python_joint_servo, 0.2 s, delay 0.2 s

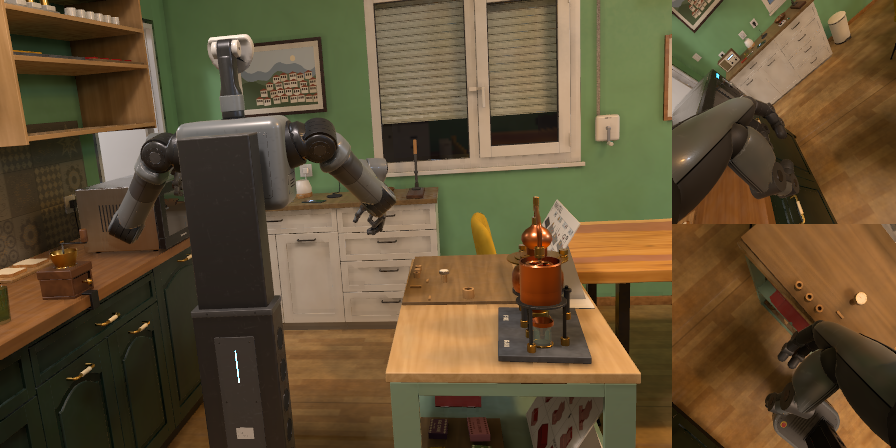R joints 29 34 -14 83 45 -97 102, 620 -278 1001, 1 70 -71, 14 -70 -70, 48, tips 17 15 123, 26 79 125, 6 79 125, -13 40 66. L joints 10 37 10 126 39 -97 13, 521 351 1166, 0 0 -100, -100 9 0, 17, tips 17 -23 108, 26 -69 109, 6 -44 75, -13 -40 67. Torso joints 810. Base. Camera -1628 -485 1464, 97 13 -20, 12 -99 -8
right.servo_j([0.507, 0.586, -0.241, 1.451, 0.793, -1.686, 1.780])
right.gripper.move(0.048)
right.move_thumb(0.017, 0.015, 0.123)
right.move_index(0.026, 0.079, 0.125)
right.move_middle(0.006, 0.079, 0.125)
right.move_ring(-0.013, 0.040, 0.066)
left.servo_j([0.178, 0.654, 0.170, 2.198, 0.687, -1.690, 0.230])
left.gripper.move(0.017)
left.move_thumb(0.017, -0.023, 0.108)
left.move_index(0.026, -0.069, 0.109)
left.move_middle(0.006, -0.044, 0.075)
left.move_ring(-0.013, -0.040, 0.067)
torso.move(0.810)
base.move(0.000, 0.000, 0.000)

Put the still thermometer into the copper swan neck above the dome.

right.servo_j([0.433, 0.686, -0.314, 1.413, 0.656, -1.613, 1.778])
right.move_thumb(0.017, 0.014, 0.123)
right.move_index(0.026, 0.079, 0.124)
left.move_ring(-0.013, -0.040, 0.066)
